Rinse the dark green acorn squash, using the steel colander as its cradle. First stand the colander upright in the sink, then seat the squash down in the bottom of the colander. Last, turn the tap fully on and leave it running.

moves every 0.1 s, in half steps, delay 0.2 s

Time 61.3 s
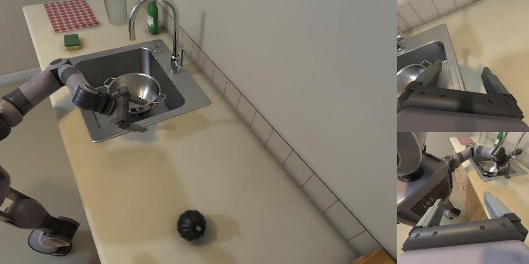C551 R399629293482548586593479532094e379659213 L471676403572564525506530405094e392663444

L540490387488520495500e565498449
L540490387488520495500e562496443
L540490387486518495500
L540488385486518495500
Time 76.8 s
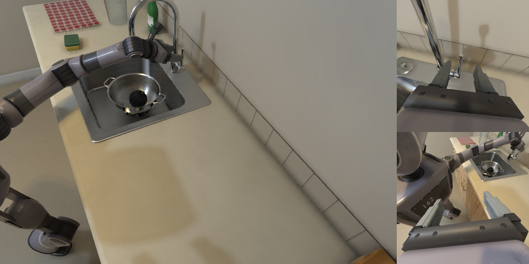C551 R399629293482548586593479531094e379659213 L496660486567546559562510422034e393664444

L535516536502498498500
L530516532
L524512526500498500500
L515506515
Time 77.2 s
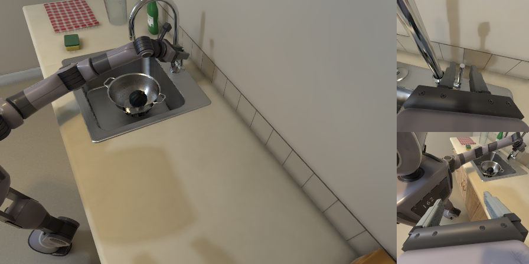C551 R399629293482548586593479531094e379659213 L502664493566545559562510423034e401663438

hold
hold
hold
L500500500500500500466
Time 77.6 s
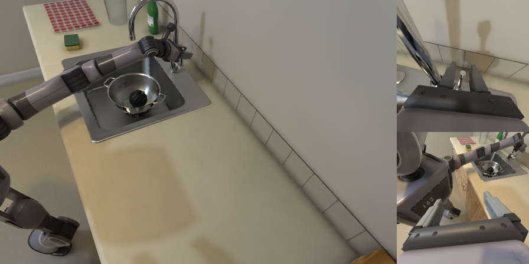C551 R399629293482548586593479531094e379659213 L503665494566546560563510423034e404662435

hold
hold
hold
hold
hold
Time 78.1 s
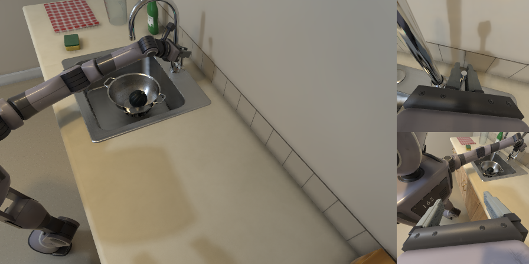C551 R399629293482548586593479531094e379659213 L503665495566546559563509423016e404662435

L500500496
L493502492504500502500
L483502487502498500500
L471506480498498500500
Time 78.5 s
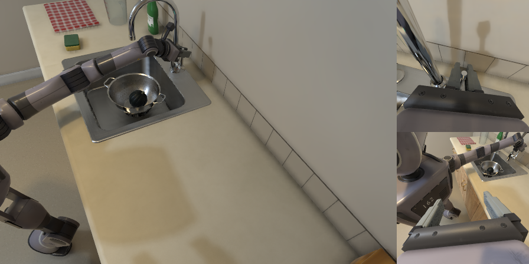C551 R399629293482548586593479532094e379659213 L503664494567545559563507423016e403662436

L462512475496496500500
L462518473492496497500
L464522473492498497500
L468524476492500499500
